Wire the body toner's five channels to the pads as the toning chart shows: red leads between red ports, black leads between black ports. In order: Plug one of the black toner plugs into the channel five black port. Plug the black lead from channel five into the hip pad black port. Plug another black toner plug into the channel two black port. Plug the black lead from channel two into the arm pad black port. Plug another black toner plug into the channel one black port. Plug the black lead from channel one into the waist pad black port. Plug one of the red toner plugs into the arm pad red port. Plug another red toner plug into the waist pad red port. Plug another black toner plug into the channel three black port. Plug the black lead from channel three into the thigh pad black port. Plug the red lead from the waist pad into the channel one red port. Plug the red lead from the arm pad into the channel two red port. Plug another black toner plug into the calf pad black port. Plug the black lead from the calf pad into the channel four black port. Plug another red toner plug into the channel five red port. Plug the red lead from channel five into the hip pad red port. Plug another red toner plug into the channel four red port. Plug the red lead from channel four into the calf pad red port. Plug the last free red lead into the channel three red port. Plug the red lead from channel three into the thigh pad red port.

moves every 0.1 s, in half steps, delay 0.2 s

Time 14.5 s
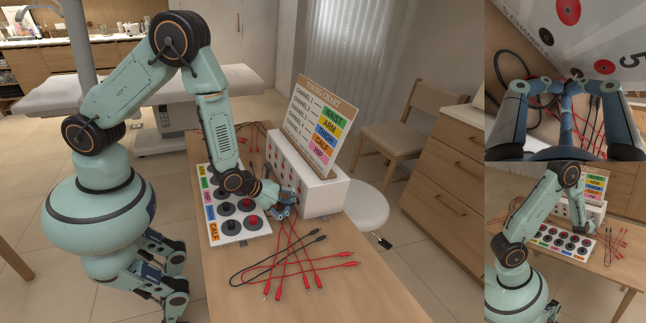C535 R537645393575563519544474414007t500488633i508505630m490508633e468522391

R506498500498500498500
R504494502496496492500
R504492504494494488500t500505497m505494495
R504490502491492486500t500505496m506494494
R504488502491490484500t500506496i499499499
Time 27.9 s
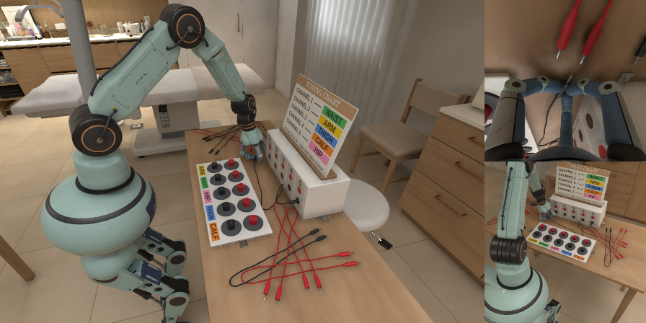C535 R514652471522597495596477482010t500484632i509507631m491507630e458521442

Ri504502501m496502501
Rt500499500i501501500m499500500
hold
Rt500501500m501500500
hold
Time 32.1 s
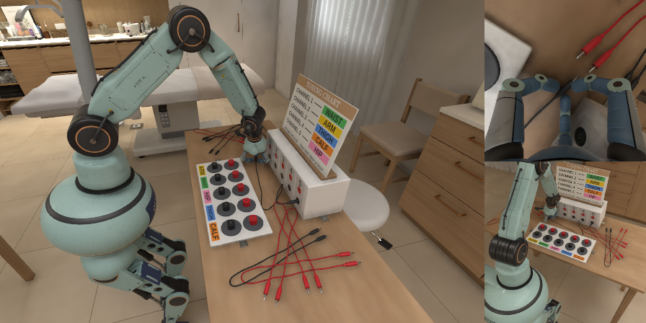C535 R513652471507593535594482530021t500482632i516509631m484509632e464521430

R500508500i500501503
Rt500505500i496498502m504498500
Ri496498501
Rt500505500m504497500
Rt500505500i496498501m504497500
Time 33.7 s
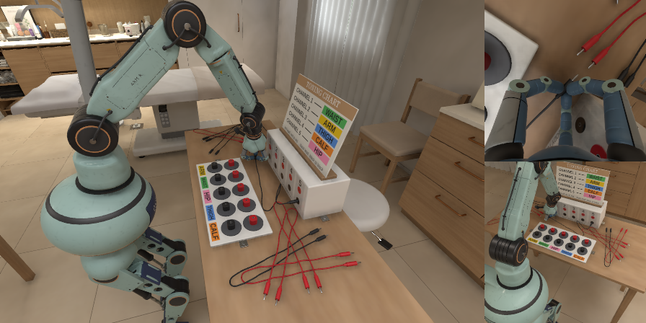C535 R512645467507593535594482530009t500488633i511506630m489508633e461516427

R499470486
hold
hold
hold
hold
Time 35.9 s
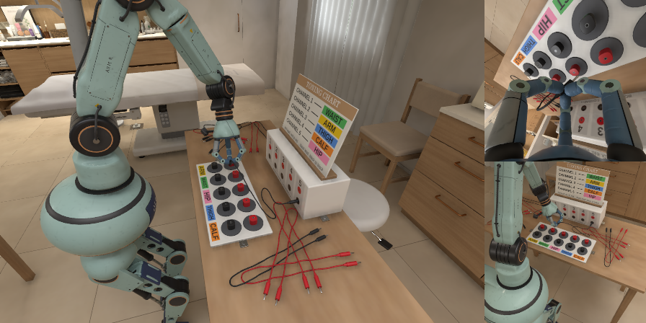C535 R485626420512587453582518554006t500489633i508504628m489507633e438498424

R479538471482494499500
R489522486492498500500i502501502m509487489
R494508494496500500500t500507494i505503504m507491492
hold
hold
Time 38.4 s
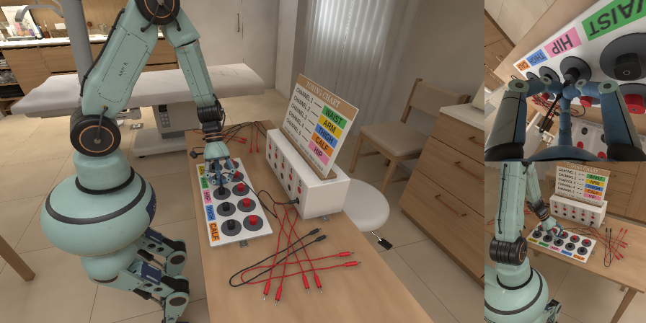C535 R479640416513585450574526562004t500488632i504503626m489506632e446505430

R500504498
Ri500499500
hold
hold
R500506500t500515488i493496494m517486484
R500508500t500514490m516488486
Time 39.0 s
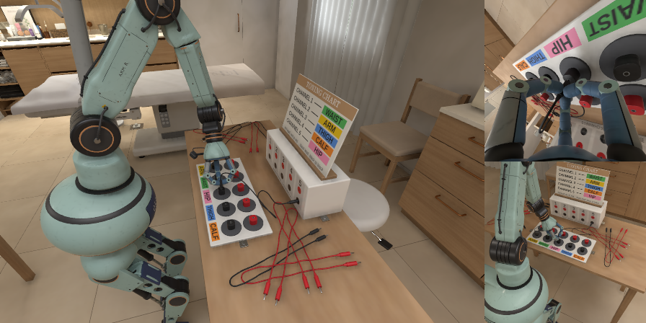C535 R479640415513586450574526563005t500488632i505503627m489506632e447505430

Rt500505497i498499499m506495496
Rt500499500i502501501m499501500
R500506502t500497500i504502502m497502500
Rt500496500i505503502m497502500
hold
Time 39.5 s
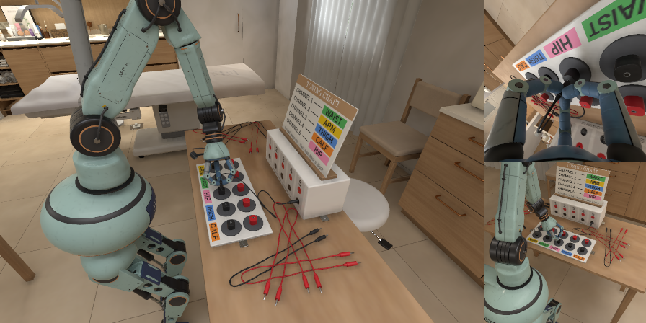C535 R479641415513586450574526563005t500487632i504502626m488507632e447506430

hold
Rt500499500i504502502
R500498500i505503504
R500484496i505503504
R500470492
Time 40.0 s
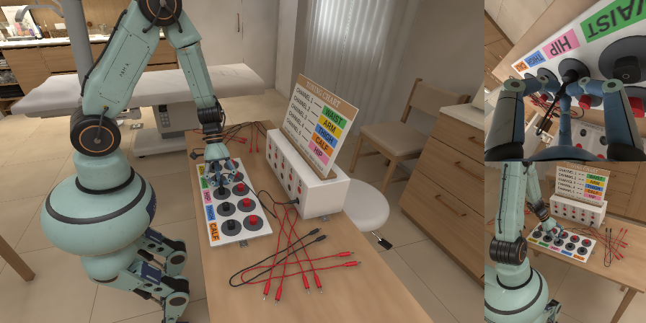C535 R479641415512586450573526563015t500483632i511506629m485508632e447506430

R500478492i502501502
Ri501501501
R500500500i501501501
Rt500505500i496498500m504498500
hold
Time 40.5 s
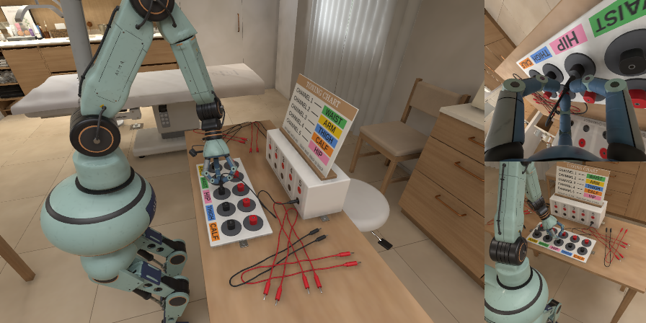C535 R479637414512586450573526563018t500483632i514508632m485508632e444503428

Rt500505500i496498500m504498500
Rt500504500i496498500m504498500
Rt500504500i500500501m504497500
Rt500504500i501500500m500499500
R500500500t500504497i494497496m506497496
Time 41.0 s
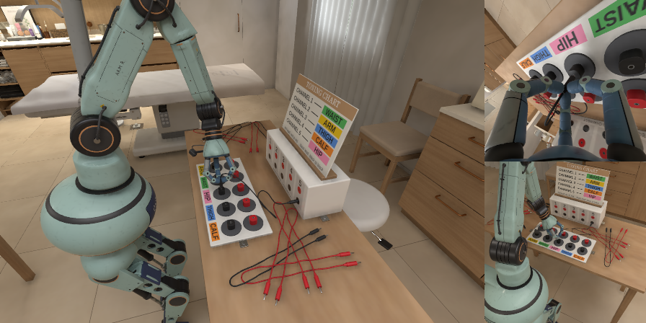C535 R479637414512586450573526563006t500490633i511506633m490506633e444503428

Rt500511492i484491488m515491488
Rt500514489i480489483m519488482
R500506500t500512491i483490486m517490485
R500510498t500511491i485491488m516491487
R500516498t500512491i485491488m517490486
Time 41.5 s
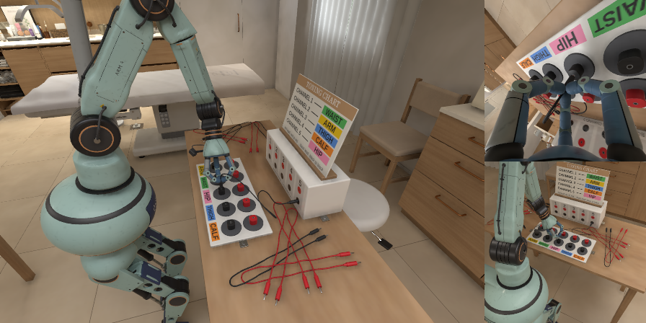C535 R479637415513586450574526563002t500492632i506504629m491505632e444503428

R500522500i487493490
R500524500i488493491m516491487
R500522500t500511492i488494492m515491488
R500524498t500509495i492496496m512493492
R502522496t500506497i495498499m509496495
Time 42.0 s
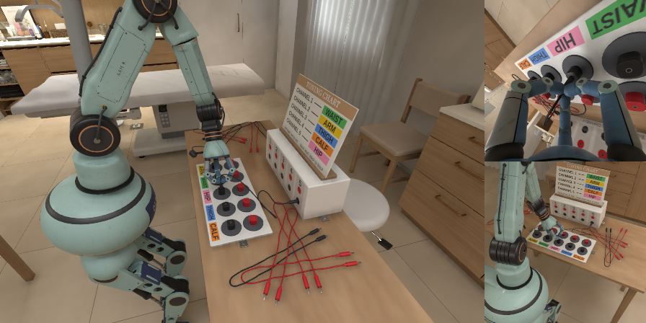C535 R479639415513585450574526563002t500490631i506503628m490505631e446504429

Rt500504500i499500502m506498499
R502520494
R500508494
R500498496m506498499
Rt500501500i501501502m503499499
R502504496t500495500i506503502m498502499
R500506498t500492500i509505503m494503500
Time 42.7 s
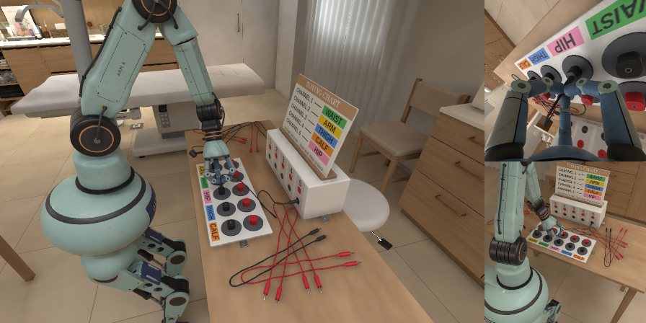C535 R479638415513586450573526563003t500491633i506504630m490505633e445504428

Rt500492500i510506503m494504500
R498496506i510506504
R495488516i504502501m498501500
R495486516i501500500
R498490512
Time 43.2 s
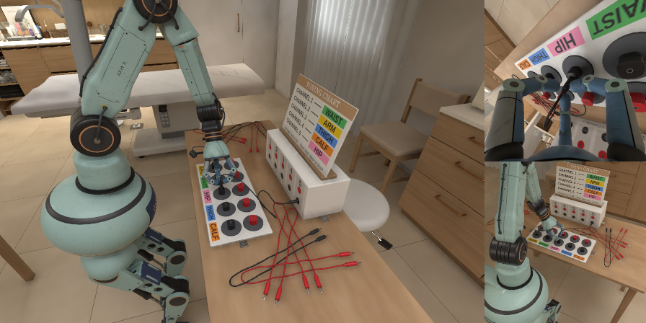C535 R479638415512586450574526563021t500482632i516509633m484509632e444503429

R500496506i499500500
Ri499500500
hold
R500500500
R500498502
R498490512
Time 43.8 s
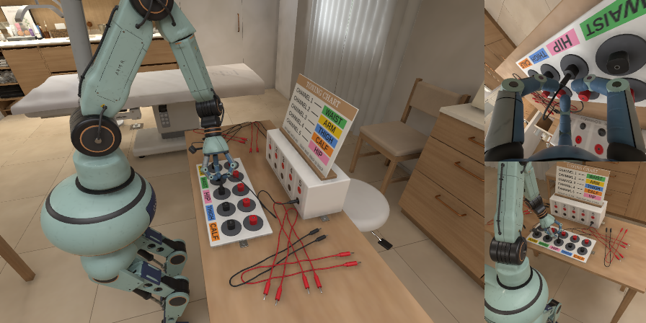C535 R478636418512586450573526563021t500481632i516509633m484509633e443503429

R495480524500496502500
R496464542500478512500
R500452558499458522500
R502460564499448528500
R500476566499448532500
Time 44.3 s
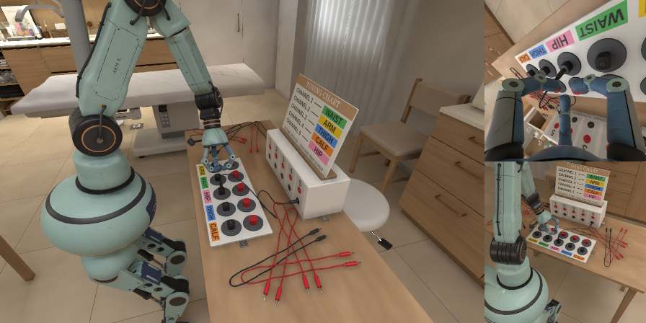C535 R478627428514587453555533577021t500481632i516509633m484509633e437499429

R500490566501448532500
R498496564501448532500
R496498562501448532500
R496500562503448532500
R496502562503448532500
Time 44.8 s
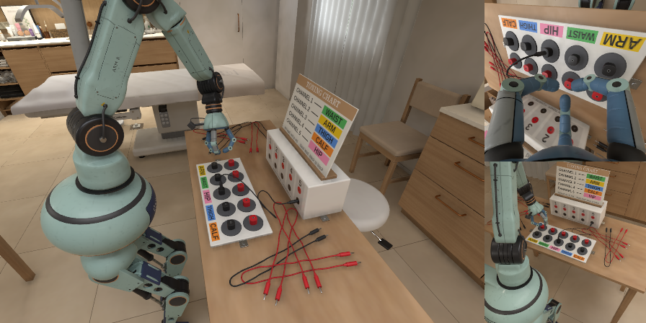C535 R477625445510590458506542591021t500481632i516509633m484509633e435499433

R494502562503448530500
R494502562505448530500
R492504562505448530500
R492504562505448530500
R492504562505446530500
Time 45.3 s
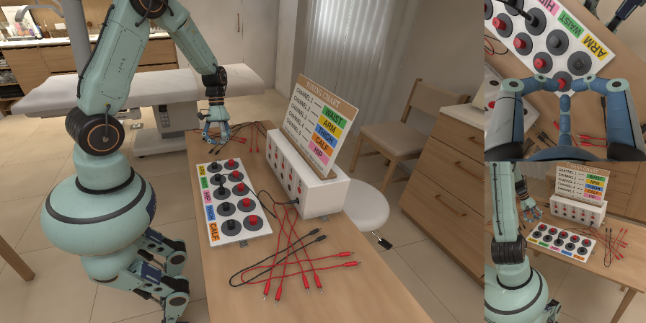C535 R475625462502593464451533581021t500481632i516509633m484509633e437503439

R492506560505446530500
R490508560505448530500
R490512560507448530500
R490520558507448530500
R490534556507448530500
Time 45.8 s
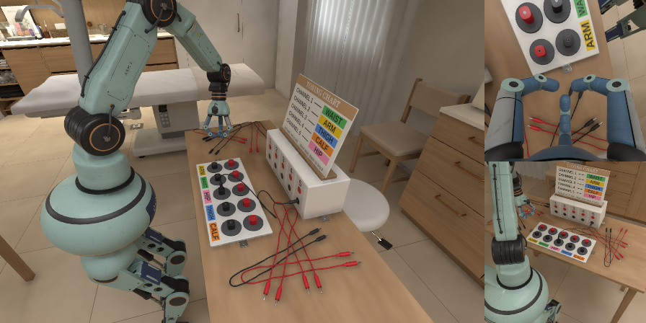C535 R473627479493594467412510546021t500481632i516509633m484509633e439509448

R490548556509448528500
R490552546509456524500
R491548536507466520500
R493534522506478512500
R496518510504488506500
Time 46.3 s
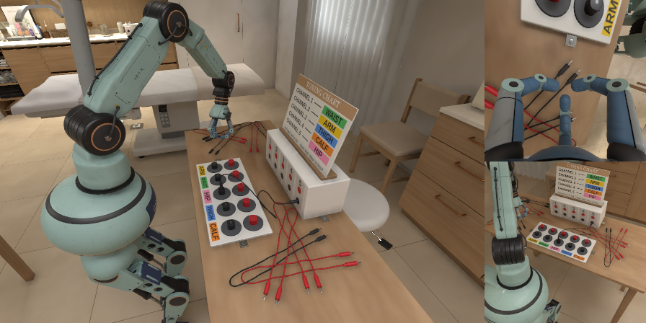C535 R470639493484593468401484504021t500481632i516509633m484509633e444522460

hold
R500502500
hold
hold
R505508486500504500500
R507518472500506500500
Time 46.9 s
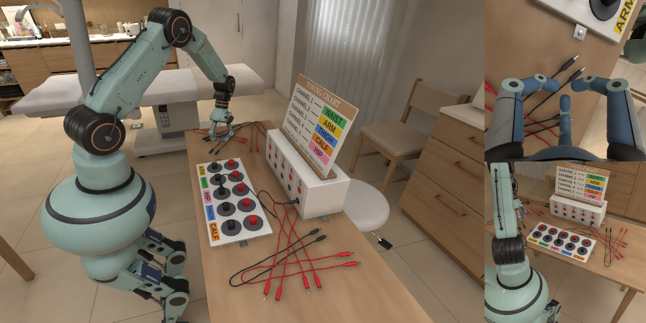C535 R469642494483593468402482498021t500481632i516509633m484509633e445523461

R507524470500506500500
R505524478500504500500
R503526486500504500500
R502526490
R502522494
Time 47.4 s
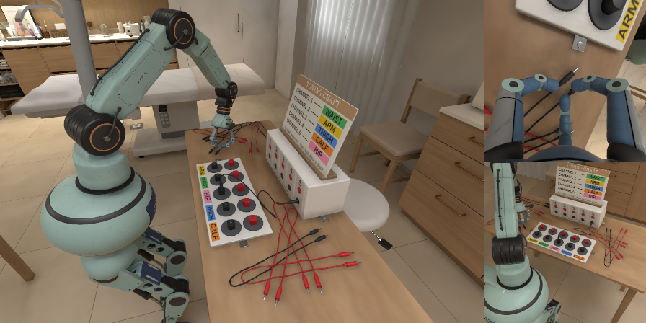C535 R471648488482593469402482503021t500481632i516509633m484509633e448525460

R500516498
R496508498
R494502494
R494502492
R494506494
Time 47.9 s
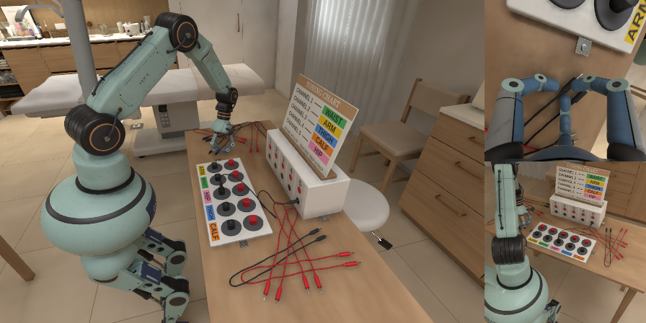C535 R470651487482593469402482503021t500481632i516509633m484509633e449527460

R496510498
R500510500
R500510500
hold
Rt500500501
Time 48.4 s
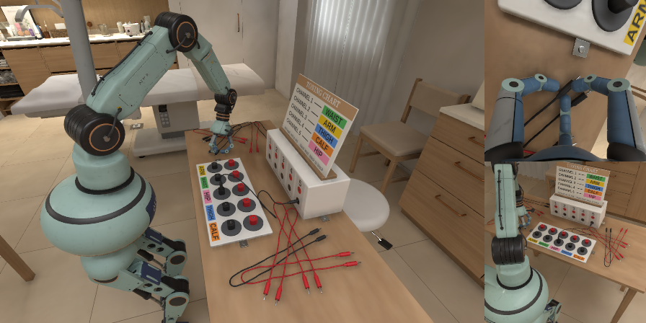C535 R469652486482593469402482503021t500482632i516510631m484509632e449527460

Rt500501500i499499500m502499499
Rt500503499i496498499m504497498
Rt500504498i494496497m507496496
R500506500
R502494504t500502499i495498499
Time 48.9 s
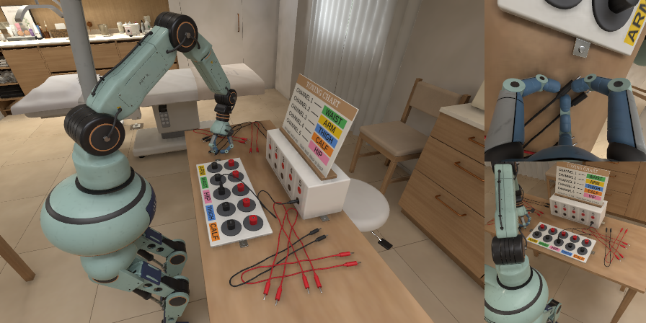C535 R469653486482593469402482503015t500485631i514507629m487508631e449527460

R506482508t500502499
R507468514t500502500i499500501m502498499
R507458518t500500501i501501502m500499501
R509452520i502501502m499499501
R509454520t500501501i501501502m500499501
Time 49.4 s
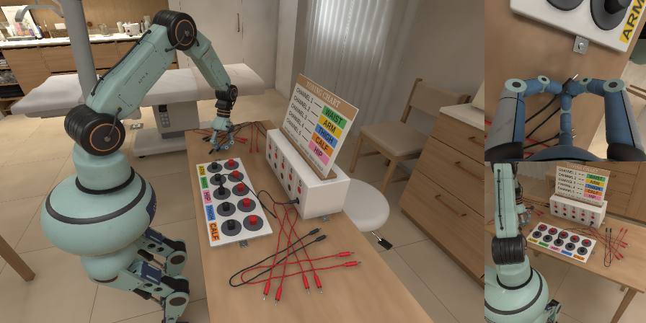C535 R471645489482593469402482503011t500486631i511507630m489507631e448524459

R506470512t500501500i500500501m501499500
R502492504498502500500
Rt500502499i499499500m502498499
R500500500500500500500
hold
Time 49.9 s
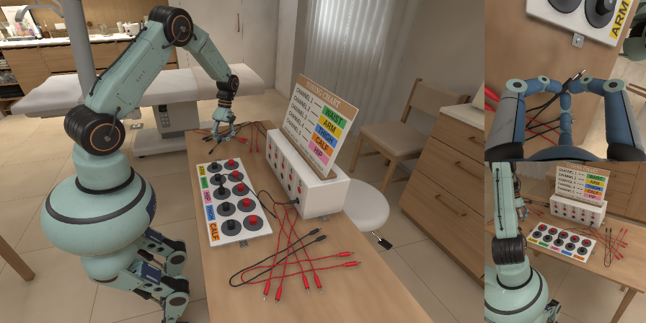C535 R472640492482593469402482504011t500486632i512507631m489507632e446523459

Rm502498499
Ri499500500m503498498
R504502498502508498500t500504498i497499499m505497497
R512502492504530492500t500506497i495497497m507495495
R523500487509548486500t500505497i497498498m505495495
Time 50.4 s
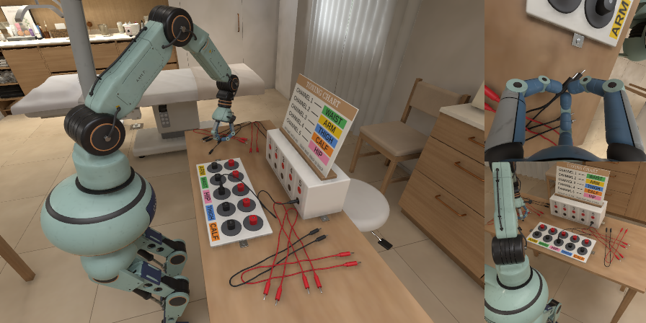C535 R473640491481594471402483509009t500487632i510506630m490508632e446522458

R527500483511556482500t500505497i498499499m505494495
R527502483511558482500m505493494
R527500485511556484500t500506496m506492494
R527500485511558484500i499500501
R527500483513558484500
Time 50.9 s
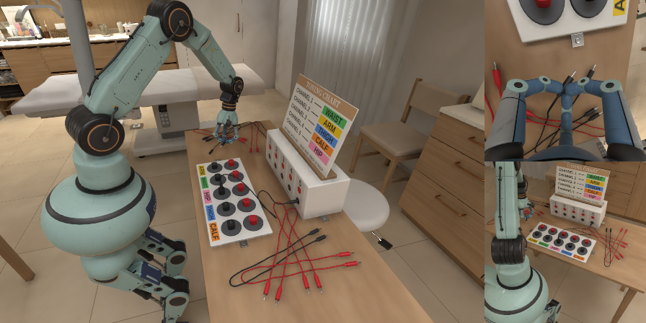C535 R479640488485598488415493552007t500487632i508504629m491508631e448517450

R527500483513558484500m506491494
R527500483513558486500t500507495m506491493
R527500483513556486500m505491493
R529500483513556486500t500506495i500501501
R529498483513556486500t500507495m505490493
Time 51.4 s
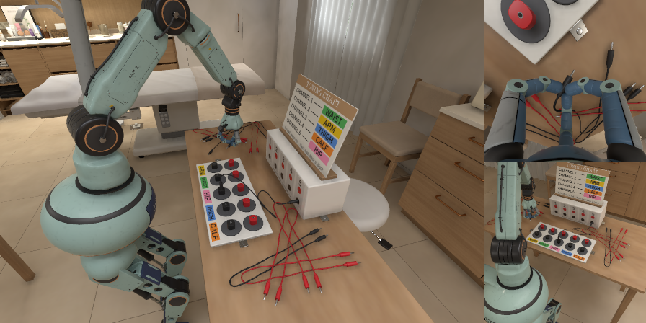C535 R487640484496600505455494589007t500487632i508504629m491508632e448512442

R529498481515558487500i498500500m506489492
R529498479516558489500t500508494i497499499m507489491
R529496479518556489500m507488490
R529498477518556489500t500509495i493496496m509492493
R529498477518556491500t500508496i495497497m508492494
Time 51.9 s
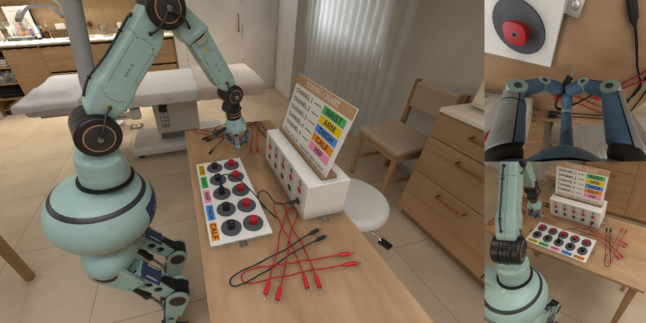C535 R497640478516597518511480597006t500487632i507504629m491508632e447508436

R529496475520556491500t500509495i494497496m509492493
R527494473522554491500t500510494i495497497m510491492
R527496473522552491500
R521496479520540495500t500510494
R517496481516532497500t500508495i498499500m506490493
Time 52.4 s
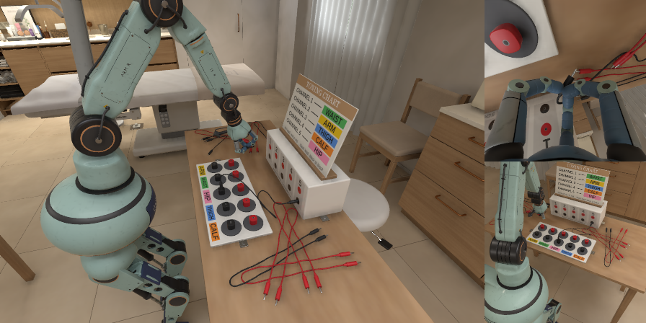C535 R504639472533591524551462577002t500488633i504502626m494510632e447506432

R515496483516528497500t500507496i500500501m505491494
R515496481520532497500
R519496473524542497500
R519496467528548495500i499500501
R517496465532550495500t500508495i498499500m506490493
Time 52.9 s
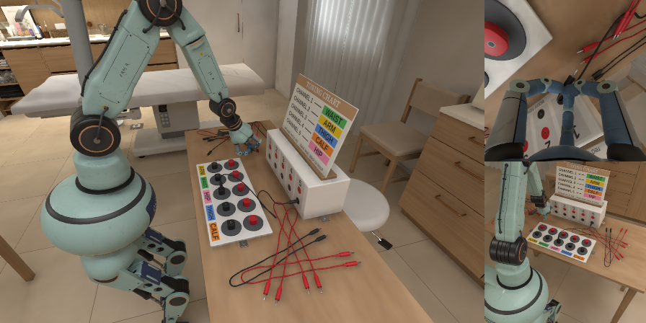C535 R509637466544585527571448547002t500489633i504502627m494510633e448506429

R515498465534550497500t500509494i497499499m507489492
R513500462534550497500i496498498m508489490
R509504462534548497500
R507506464536548497500t500510493m509488490
R507510464538548497500
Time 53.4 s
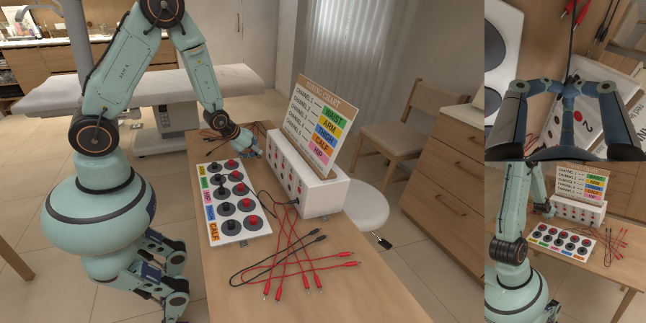C535 R513637456560575529579439492002t500489633i504502627m494510633e451507426

R509512464538548497500
R515518465538548499500
R519524465538546499500
R519528469536542497500
R519530475530536497500
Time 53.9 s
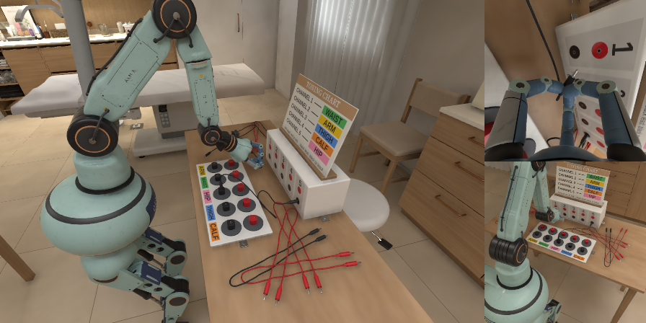C535 R517641446573564524563452439002t500489633i503502627m494510633e459515426

R515526483522526499500
R508516488514516499500
R504508494t500508496i499499501m506490494
R502504498500502500500
Rt500508495m506490493
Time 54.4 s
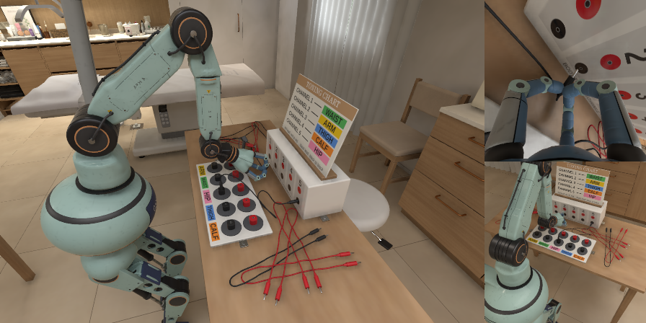C535 R521646441578559519547464419002t500489633i504502627m494510633e466523427

R500500500500500500500
R500500500
hold
hold
hold
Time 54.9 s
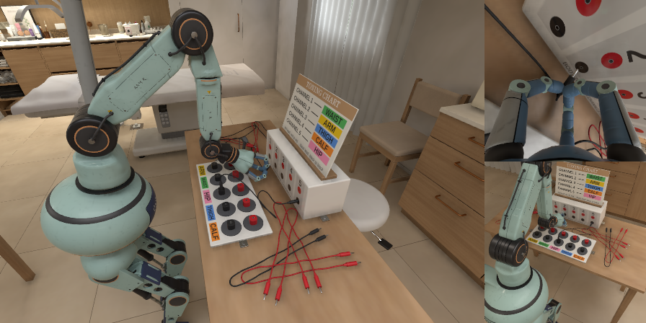C535 R521646441578559519547464419002t500489634i504502628m494510634e466523427

hold
hold
R510500498
R520502497
R518506495
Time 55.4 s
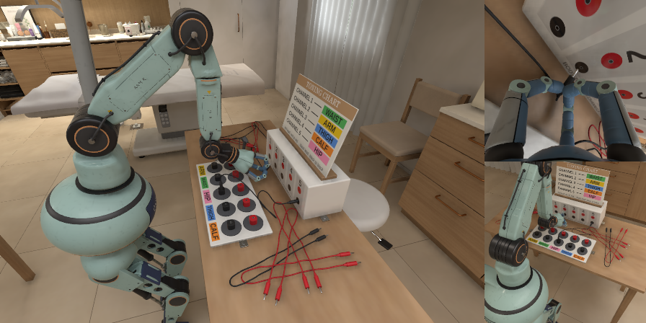C535 R522646441579559519547464419002t500489634i504502628m494510634e466523427

R514508495
R512508498
R510506498
R508502500
R504496502
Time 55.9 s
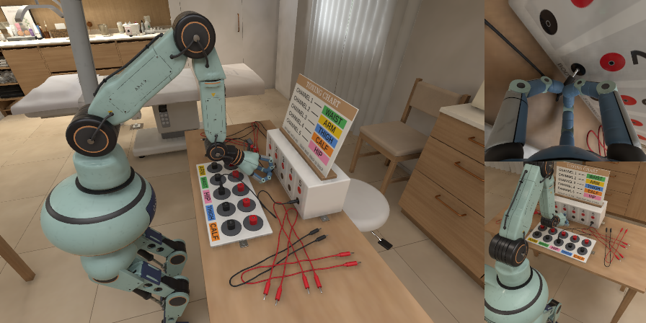C535 R526648440578559519547464419002t500489634i504502628m494510633e468525426

R498492504498498496500
R494488508498498492500t500508494i498499499m507489491
R492486510498498492500i499499500m507490492
R492484510498496492500i498499500m508489492
R498482510498496490500t500509494m508489491
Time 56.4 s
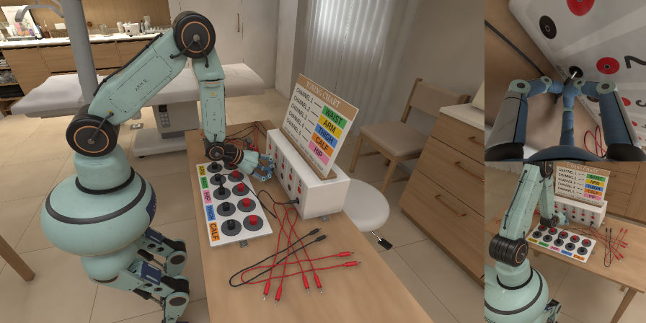C535 R525646442581556520546461420002t500489634i504502628m494510633e468524427

R502482510496496490500m508489492
R504486508t500510493i497498498m509489490
R506492506t500511492i496498497m510488489
R506500502t500512492i495497497m511487489
R504504500t500510493m509489491
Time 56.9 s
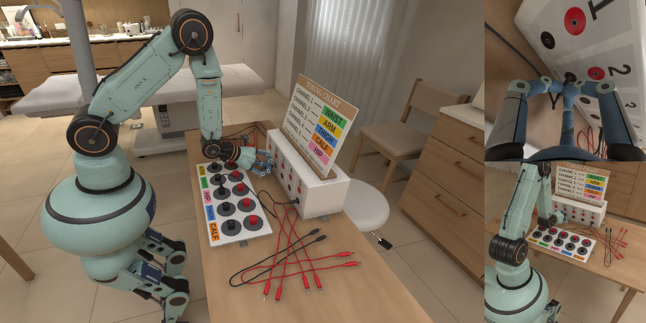C535 R525642444583551521546457422000t500490633i504502628m495509632e466523428

hold
Rt500505500i500500504m501493500
hold
Rt500502499i502502503m500495499
Rt500507495i495498497m507494494
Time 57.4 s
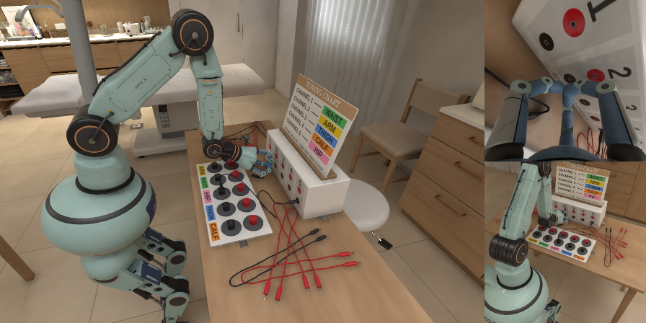C535 R525642444583552521546457422000t500491635i506503633m493505634e467523428

hold
R496502500t500505497i496498498m505497497
Rt500504497m505497497
R498500498
hold
Rt500503497i497498498m504497497
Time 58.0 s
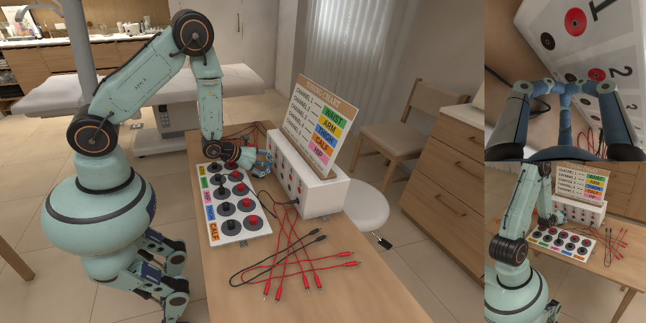C535 R525642444583551521546457422000t500492634i506503632m494504634e467523428

hold
R500498500t500501498i499499499m502498498
R500496500t500496499i505503500m496502499
R488490502486490505500t500491499i510506500m491505499
R470484503466476513500t500491500i510506501m491505500
R464480503457466514500t500494500m493504500
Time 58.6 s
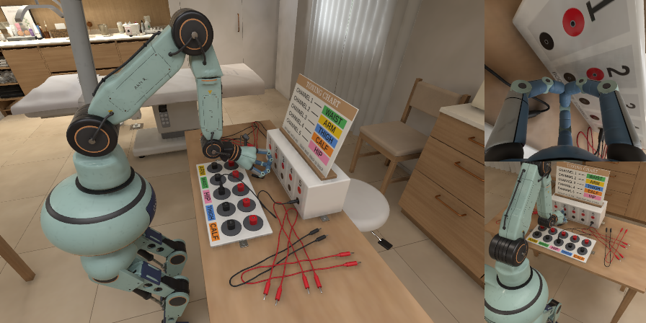C535 R524641444582554521549454426007t500488633i510505632m490505633e465521427

R468482503455464516500
R478484501455464518500i500501500m499501500
R486484503457462518500
R490486504459458518500
R490486502461458521500
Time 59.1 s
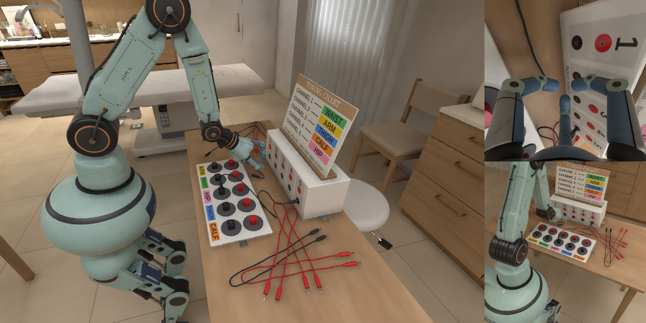C535 R516637444565574519575441470021t500482633i516509633m484509633e452507423

R492486498463456521500
R492486498467454521500
R492490498475462517500
R496494494484476511500
R498498494490484510500
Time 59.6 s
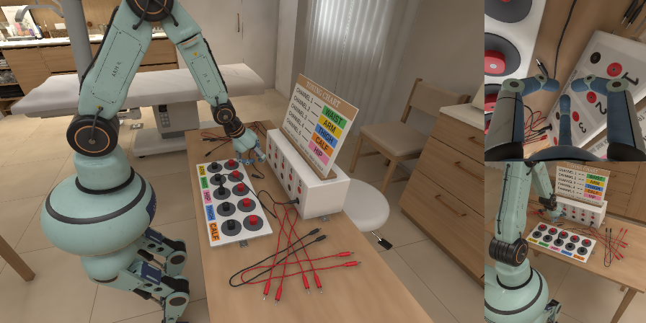C535 R512634444542589515586455523021t500482633i516510633m484509633e446502420

R498496498492484508500
R496496498494482508500
R496496496494482508500
R494498492491470514500
R490498488489456520500
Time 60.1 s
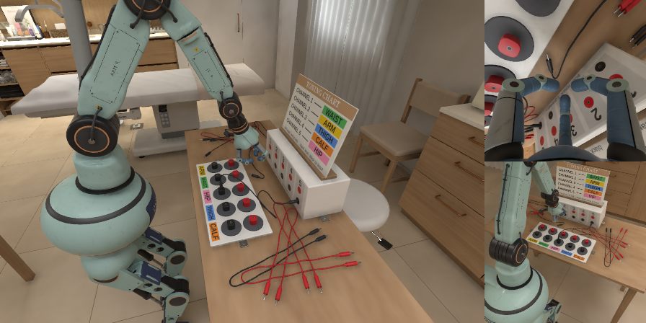C535 R511633443534593514585463538021t500482633i516510633m484509633e445502419

R490502488489446522500
R489506486491444524500
R489510484495444524500
R491512482499444522500
R495516482501444522500
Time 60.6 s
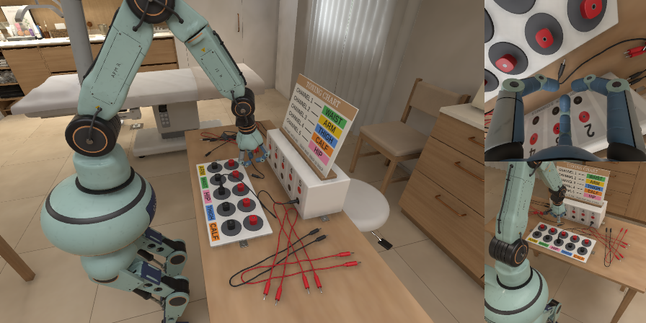C535 R507634439507598516562483577021t500482633i516510633m484509633e450504417

R499516482503444520500
R505514486503452516500
R508514488503460514500
R508510494504474510500
R506506498504486504500
